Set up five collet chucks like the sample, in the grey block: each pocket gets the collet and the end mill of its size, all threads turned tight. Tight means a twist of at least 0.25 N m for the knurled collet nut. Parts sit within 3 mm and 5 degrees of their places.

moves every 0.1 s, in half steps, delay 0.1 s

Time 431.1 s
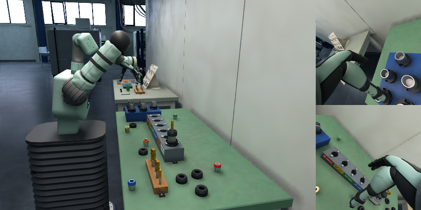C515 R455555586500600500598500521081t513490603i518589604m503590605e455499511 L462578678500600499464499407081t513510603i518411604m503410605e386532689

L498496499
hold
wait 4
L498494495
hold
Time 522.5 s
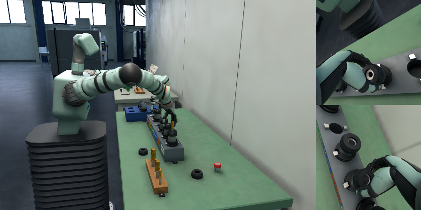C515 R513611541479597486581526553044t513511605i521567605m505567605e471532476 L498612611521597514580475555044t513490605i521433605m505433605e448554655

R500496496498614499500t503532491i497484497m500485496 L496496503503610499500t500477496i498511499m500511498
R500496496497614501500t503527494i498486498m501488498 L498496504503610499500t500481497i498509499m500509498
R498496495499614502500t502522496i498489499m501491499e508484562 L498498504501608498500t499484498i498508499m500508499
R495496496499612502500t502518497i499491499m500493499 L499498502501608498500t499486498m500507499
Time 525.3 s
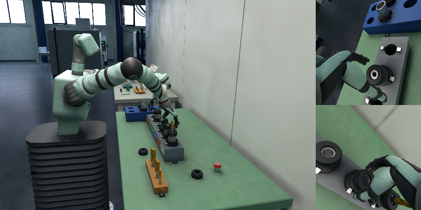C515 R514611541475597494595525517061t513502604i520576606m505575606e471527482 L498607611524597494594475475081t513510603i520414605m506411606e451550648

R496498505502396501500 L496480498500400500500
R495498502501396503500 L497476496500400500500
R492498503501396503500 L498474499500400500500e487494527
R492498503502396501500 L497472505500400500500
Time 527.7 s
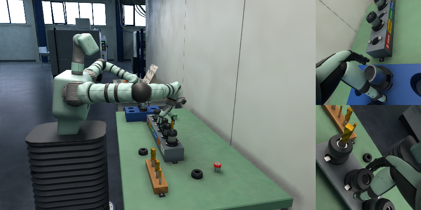C515 R512611541524597510412526460060t513503604i520576606m505575606e480554491 L470615670500600500416500555081t513511603i520414605m506411606e385542692

hold
hold
hold
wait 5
R497498496500502500500t500502500m500499500 L499520497t500496501i500501500m500501499
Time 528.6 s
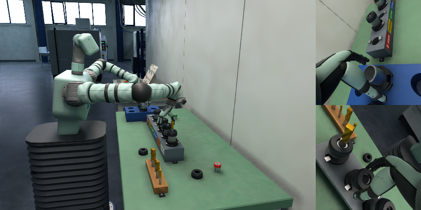C515 R513611541523597510412526461060t513503604i520576606m505575606e480554491 L470615670500600500416500555081t513511603i520413605m506411606e385542692

R498498495500504500500t500508500i500494500m500493500 L497542496t500488501i500506500m500506499
R500498496500506500500t500511500i500489500m500489500 L497544496t500484501i500511500m500511500
R499498497500510500500t500510500i499496500m500496499 L497532496t500486500m500513500
R496498498500534500500t501524496i499491499m500490497 L497516496t500488500i500509499m500513500
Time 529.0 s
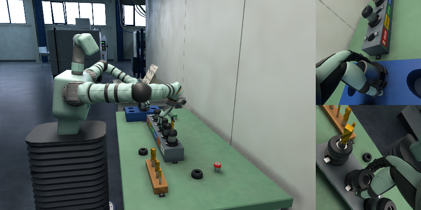C515 R513611541524597509410525464048t513509604i520569606m505569606e480554491 L470623669500600500416500555064t513498604i520423606m506419605e387544693

R496498500501560498500t503538489i498484497m499483494 L499502497t500499500i500511500m500512500
R497498501501584498500t505541487i499482497m499482495 Lt500490500i500503500m500502500
R497498501502602501500t505542485i498479496m499479494 Lt501473497i499509500m499509499
R498498504502608501500i498480496e490490466 L496494498t503457490i498516499m499515497
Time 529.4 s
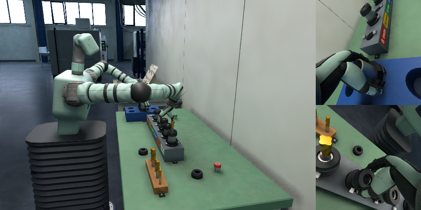C515 R513611541526597496404526513044t512511604i520568605m505568604e479553488 L470625669500600500416500555058t513496604i520427605m506426605e388545693

R498498504501610498500t504537488i498482497m500481496 L498492499t504454486i498520498m499520496
R501498503501610498500t503532491i499486498m500486497 L499488497i498521498m500521495
R502498501501608498500t502525495i499490499m501489498 L499484497i498522497
R503498499501608498500t501519497i499493500m500492499e482472464 L501478498
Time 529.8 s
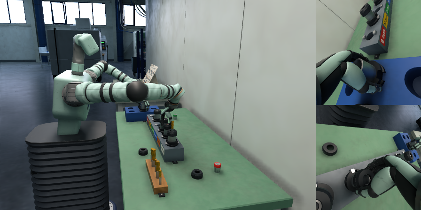C515 R513611541514596478446526580045t513511605i520568605m505568605e477551479 L470624669499600500416500555055t513493605i520426605m504425605e388545693

R503498499501608498500t501514498i499495500m500494499 L499468497
R504498497501608498500t500512499i499496500m500495500 L497456496
R503498495503606499500t500514498m500494499 L499434497
R503498495503608499500t501522496i499491499m500491498e488450505 L502414496e490490497
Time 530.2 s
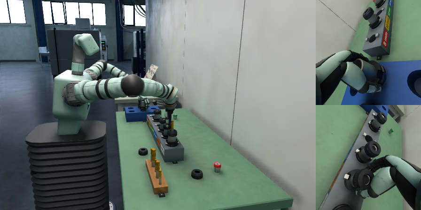C515 R513611542494596474523526594046t513509605i520568606m506568605e473543473 L469618670499600500416500555055t513493605i520426605m505425605e386544693

R503498495500608500500t502533491i499486497m499485496 L503406490e483472494
R501498494500608500500t503541486i498481496m499481494 L510414465
R501498494501608498500t503540487i498482497 L524424434
R502498492501608498500t504537488i498483497m500482495 L532440416
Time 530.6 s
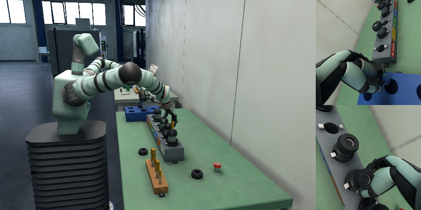C515 R513611542477597487585526546044t512511604i520567605m505568605e471532476 L472601665500600500416500555055t513493605i520426605m505425605e383539691

R500498491500610500500t503533491i498486498m500485497 L537450407
R500500491500610500500t502527494i498489499m500488498 L536458404
R497498492498610499500t501521496i499492499m500491498e505472576 L535460401
R497498492498608499500t501516498i499495500m500494499 L535462401
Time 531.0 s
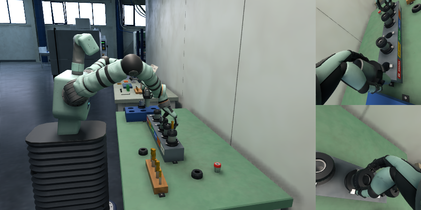C515 R513611541476597509591526468045t513510605i520568605m505568605e471524487 L480593645499600500416499555055t513493605i520426605m505425605e394537690

R495498491500608500500t501512498i499496499m500495499 L535462401e576478468
R495498493500608500500t501512499i499497500 L535462401e578474460
R494498495500602500500t502518498i499495500m500493499 L535462401e575478457
R493498496500564500500t503527495i499491499m499490498 L535462401t502457486e572480453
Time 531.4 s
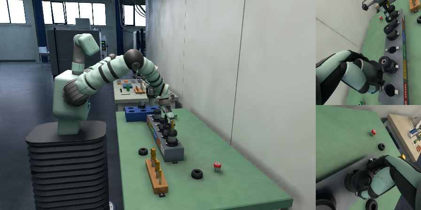C515 R513611541490597524539526412046t512509604i520567605m506568605e471519502 L489587624499600500416499555055t513493605i520426605m505425605e411532683

R495498497499522502500t505538489i499485497m499484496 L535464401e571480446
Rt505538488 L535474401e570482439
Rt505537489i499485497m500483495 L534490403e570492434
Rt504534490i499486497m500485496 L532518411e567508437
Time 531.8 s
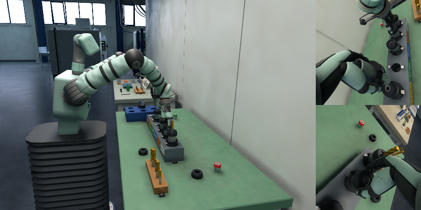C515 R513611541495597525522525406044t512510605i520567605m505567605e471519507 L497583603499600500416499555055t512493605i520426605m505425605e427527671

Rt503530493i499488498m500487497 L526544424e560518442
Rt502524495i499492499m500490498 L517562448
Rt502519497i499495500m500493499 L510564471
Rt502515498i499497500m500495499 L502556487
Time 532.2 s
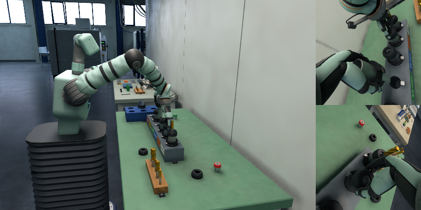C515 R513611541495597525522525406045t512509605i520566605m505567605e471518507 L503595588499600500416499555055t512493605i520426605m505425605e439530659

Rt502514499i499497500 L499538497
Rt502516498i499496499 L497516501
Rt503523496i499493499m500491498
R496498498t503533492i499488498m500487497 L496490498
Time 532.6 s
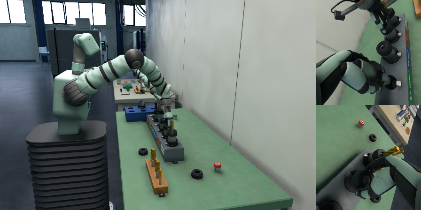C515 R513611541495597524522525406046t512509605i520567605m505567605e471519507 L503603588499600500416500555055t512493605i520426605m505425605e442536658

Rt504538489i499485498m499484496
Rt504537489
Rt504534491i499487498m500485496
Rt503531492i499488498m500487497 L497490496
Rt503526495i499491499m500490498 L498490495t505457486i497523497m501522495
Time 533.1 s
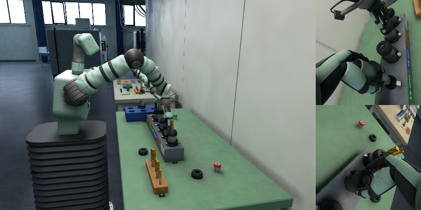C515 R513611541495597525522525406044t513510604i520566605m505567605e471518507 L503603588500600500416500555055t512493605i520426605m505425605e442536658

Rt502521496i499494499m500492498
Rt502517498i499496500m500494499
Rt502515498i499497499m500495499
hold
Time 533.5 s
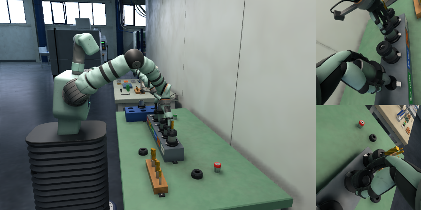C515 R513611541495597524522525406045t513509604i520567605m505567606e471519507 L503603587500600500416500555055t513493605i520426605m506425605e443536657

Rt501508500i500498500m500497500 L496494498
R496498498t500501500i500500501m500499500 L493502501
R496496498t500499500i500501500m500501500 L493512501
R496492498i500502500m500502500 L493522501
R496478498t500499500i500503500m500503500 L494528499
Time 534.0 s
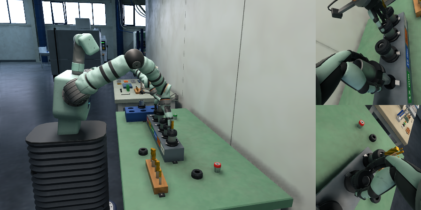C515 R513611540494597524522525406048t512507605i520568606m505568606e471519507 L503606588500600500416500555055t513493605i520426605m506425605e443538658

R496454500t500498500i500503500m500503500 L496532498
R508430488500492500500t500493500i500508500m500508500 L496532498
R526414470498480499500m500508500 L494530499
R550428449495466497500e499504444 L495526497e510520494
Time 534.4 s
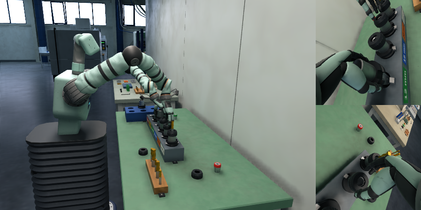C515 R515602539494597525524525406055t512504605i520572606m505572606e468514504 L503615588499600500416499555055t513493605i520426605m506425605e444543658

R571462428493454496500t500499500 L496522498501498498500e508518493
R582496415493446496500i500501500 L499516497e508518493
R583516412492444494500 L499508497e504512495
R573526406493442492500 L496506500e504510495
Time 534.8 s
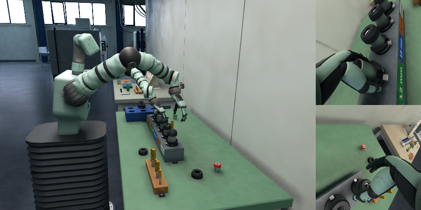C515 R529593525488598517554521418065t512500605i520577606m505578606e468518490 L503622588500600500416500554055t513493605i520426605m506425605e446548657

R556530399493438492500 L496506500e504510495
R529534392495438491500 L496502498e505510494
R496532385496440489500 Le502502496
R467530386496442489500
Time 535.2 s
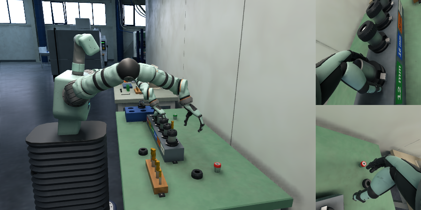C515 R542600503487599507585514450065t512501605i520577606m505578606e467528472 L503625588500600500416500554055t513493605i520426605m506425605e446550657

R443526394498448490500
R427522404499456493500
R419522407500460496500
R416522408500460496500
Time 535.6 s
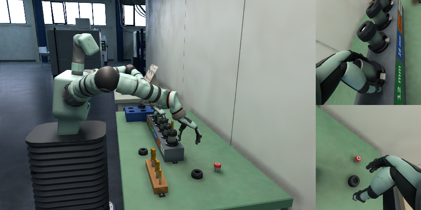C515 R532606479493600500599507487065t512501605i520577606m505578606e450534448 L502625588500600501416500554055t512493605i520426605m506425605e446550657

R415520409503460495500
R417522410503460495500
R420528414502462496500
R433530427502468496500
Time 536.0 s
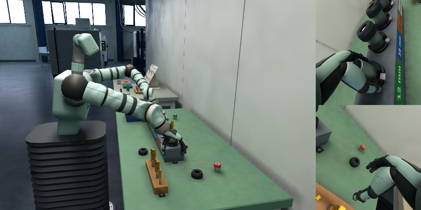C515 R514612458498600499598502518065t512501605i520577606m505578606e426539434 L502625588500600501416500554055t512493605i519426605m506425605e446550657

R454530448502478496500
R474524472500486500500
R487510489
hold
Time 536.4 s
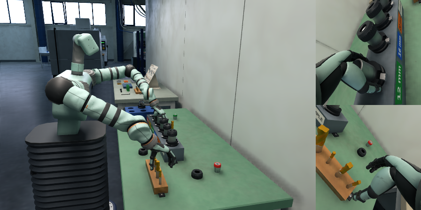C515 R503619446501600500593500536065t512501605i520577606m505578606e418540432 L502625588500600501416500554055t512493605i519426605m506425605e446550657

R497496501500500500500
hold
hold
R498502504t500505500i500496500m501496500 L498502499t502476497i499511500m500511499
R498510504 L498500499t501500500i500500501m500501500
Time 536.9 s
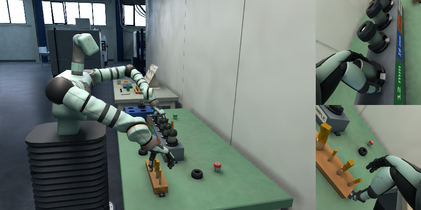C515 R503619446500600500593500536064t512501605i520577606m505578606e418540432 L503625588500600501416500554055t512493605i519426605m506425605e446550657

R499512502i500496500m500496500 L496496500t500501500i500499500m500499500
R499512502t500504500i500496500m500495500 L496492500t500501500i500498500m500498500
R496512503t500504500i500496500m500495500 L497476501t500501500i500498500m500498500
R496510503t500504500i500496500m500495500 L496458503t500501500i500497500m500497500
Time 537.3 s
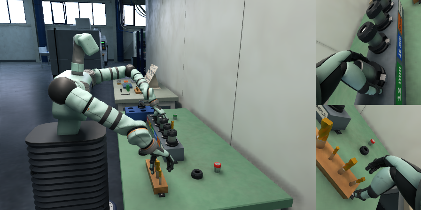C515 R503623446500600500593500536053t512506605i520572606m505572606e420540432 L503624587500600500416500554061t512497604i520424606m506423605e446550657

R496508503t500504500i500496500m500495500 L496436507t501508499i500492500m500492500
R498508504t500504500i500496500m500494500 L502422514500498500500t501512499i500489499m500488500
R498506504t500504500i500495500m500494500 L507420530500494500500t501508500i500492499m500491500
R498506504t500504500i500495500m500494500 L514426549499490502500t500503500i500498499m500497499
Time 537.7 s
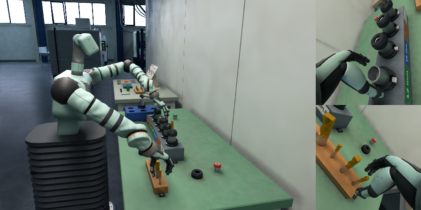C515 R503626446500600500593500536043t512511605i520567606m505565606e422540432 L503609589501600500415500553080t513506604i520413605m506413606e443541658

R496506503t500504500i500495500m500494500 L521450571499488502500t500499501i500502501m500502500
R496506503t500504500i500494500m500494500 L527478585500484500500i500503501m500503500e476492526
R499504502t500504500i500494500m500494500 L530504588500482500500t500499500i500502500m500503500
R499504502t500504500i500494500m500494500 L530518588500482500500t500499500
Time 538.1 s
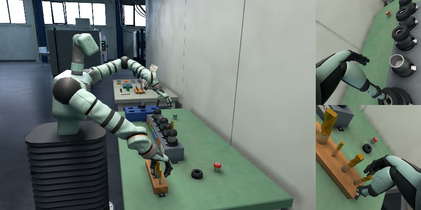C515 R503628447500600500593500536031t512515605i520560606m505558606e423540433 L509601605500600500410500544080t513507604i520415606m506414605e437536665

R497504501t500505500i500494500m500494500 L527528589503484499500
R497502501t500505500i500494500m500494499 L527530587501484498500
Rt500505500i500494500m500494499 L527530587500482500500
Rt500505500i500494500m500494500 L527530585500482500500
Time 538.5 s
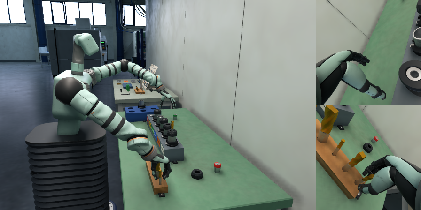C515 R503630446500600500593500536019t513521605i520553606m505551605e425540433 L516608625500600500405500532078t513506604i520416605m506415605e434541670

Rt500505500i500494500m500495500 L527530585501484498500
Rt500506500i500493500m500495500 L528532587501484498500
Rt500506500i500493500m500495500 L527532587501482498500e507526499
Rt500506500 L527532585501482498500
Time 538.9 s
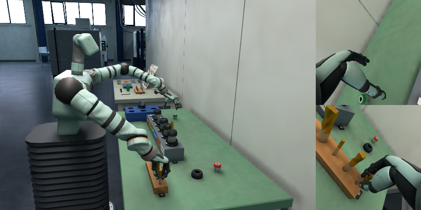C515 R503630446500600500593500536006t513527605i520546606m505544606e425540433 L522616644499600499402500519078t513506604i520416605m506415605e433548672

Rt500503499m500499499 L528530583501484498500
Rt501507497i499496498m500498498 L527534582503484499500
Rt502511496i498495498m499496497 L525536577501484498500
R497494501t502508498i499498499m500498499 L523536567501486498500
